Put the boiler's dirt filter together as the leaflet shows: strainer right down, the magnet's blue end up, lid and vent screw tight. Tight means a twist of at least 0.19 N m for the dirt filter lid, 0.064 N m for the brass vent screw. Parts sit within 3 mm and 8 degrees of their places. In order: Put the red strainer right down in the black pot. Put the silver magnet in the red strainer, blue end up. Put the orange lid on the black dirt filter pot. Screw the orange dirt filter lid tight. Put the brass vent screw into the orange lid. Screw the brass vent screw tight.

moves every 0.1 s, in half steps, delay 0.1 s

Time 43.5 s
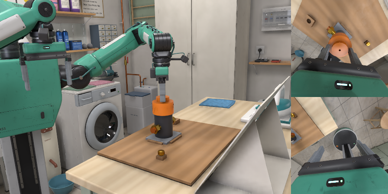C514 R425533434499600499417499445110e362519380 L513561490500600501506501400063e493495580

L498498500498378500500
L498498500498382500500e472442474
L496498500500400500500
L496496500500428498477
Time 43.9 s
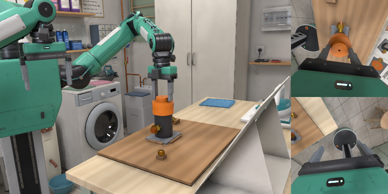C514 R425533434499600499417499445110e362519380 L514561490500600500580500440063e487483576

L496498500500470498500
L498498502500514500500
L498498502500564500500
L496498502500602500500
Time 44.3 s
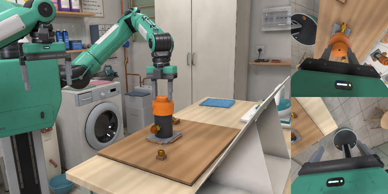C514 R425533434499600499417499445110e362519380 L513561489500600500586500450051e484478574

L498498502500620502500
L498498502500624502500
L498498502500624500500e528556512
L498498502500622500500
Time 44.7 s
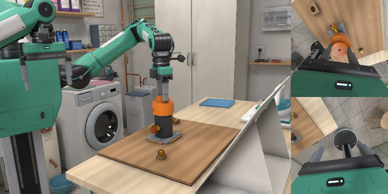C514 R425533434499600499417499445110e362519380 L513561489500600500518500402051e491491579

L498498502500624500500
L498498502500622500500
L498498502500622500500
L496498502500622500500
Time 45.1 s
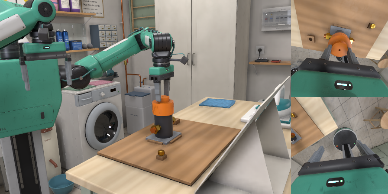C514 R425533434499600499417499445110e362519380 L513561489500600500434500425051e496502581

L496498502500622500500
L496498502500624500500
L496498502500624500500
L496498502500622500500
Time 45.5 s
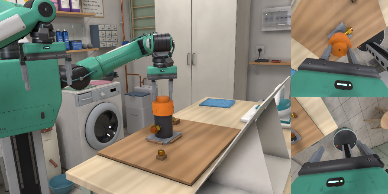C514 R425533434499600499417499445110e362519380 L513561489500600500400500505051e499510581

L496498502500622500500
L496498502500624500500
L496498502500624500500
L496498502500622500500
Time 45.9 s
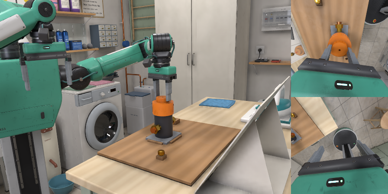C514 R425533434499600499417499445110e362519380 L514562489500600500451500587051e501515581

L496498502500622500500
L496498502500622500500
L496498502500624500500
L496498502502616500500
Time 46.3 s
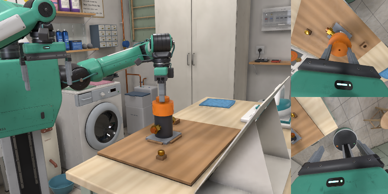C514 R425533434499600499417499445110e362519380 L514562489500600500538500593051e502518581

L496498502502572500500
L496498502500526500500
hold
hold
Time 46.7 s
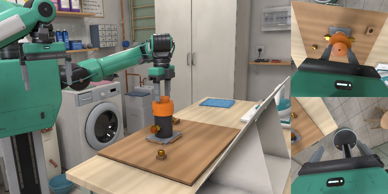C514 R425533434499600499417499445110e362519380 L514562489500600500565500576051e502519581

L496498502500466500515
L496498502500430500512
L496498502500402500500e500492496
L496498502500386500500
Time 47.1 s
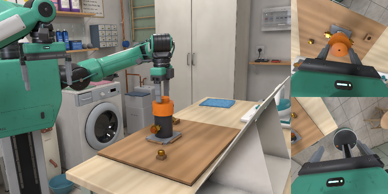C514 R425533434499600499417499445110e362519380 L513562490500600500528500596063e501518581

L498498500500378500500
L498498500500376500500
L496498500500378500500
L496498502500378500500
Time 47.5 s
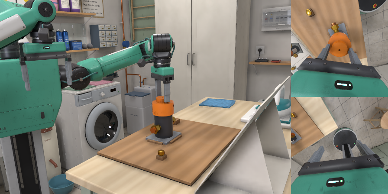C514 R425533434499600499417499445110e362519380 L514562489500600500452500588063e501516581

L498498502500378500500
L498498500500376500500
L496498500500376500500e494476496
L496496502500378500500
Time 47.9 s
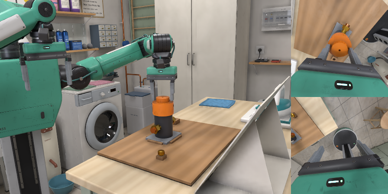C514 R425533434499600499417499445110e362519380 L514562489500600500401500517063e499511581

L496498502500378500500
L498496502500376500500
L496498500500376500500
L496498500500378500500
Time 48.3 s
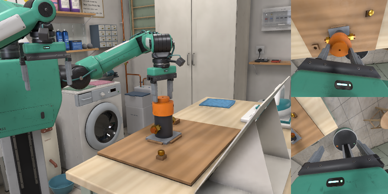C514 R425533434499600499417499445110e362519380 L514562490500600500425500433063e497506581

L496498500500378500500
L498496502500378498500
L498496502500378498500
L496498500498376500500
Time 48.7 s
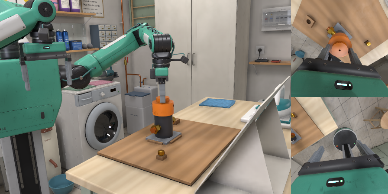C514 R425533434499600499417499445110e362519380 L514562490500600501505501400063e493496580

L496498500498378500500
L498498500498382500500
L498496500500400500500
L496496500500428500477
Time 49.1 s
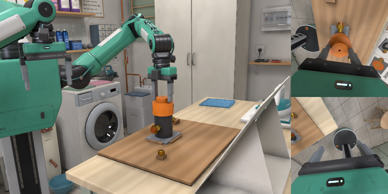C514 R425533434499600499417499445110e362519380 L514562489500600500580500439063e488485577

L496498500500470498500
L498498502500512498500
L498498502500564500500e518528510
L496498502500604500500
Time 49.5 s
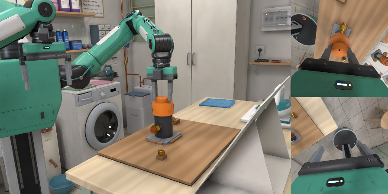C514 R425533434499600499417499445110e362519380 L513562489500600500581500442051e487483576

L496498502500620500500
L498498502500622500500
L498498502500622500500
L498498502500622500500
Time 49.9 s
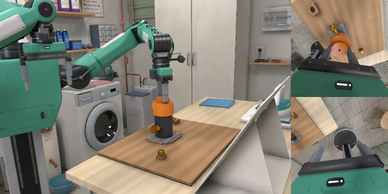C514 R425533434499600499417499445110e362519380 L513562489500600500517500401051e492493579

L498498502500624500500
L496498502500624500500
L496498502500622500500
L496498502502622500500
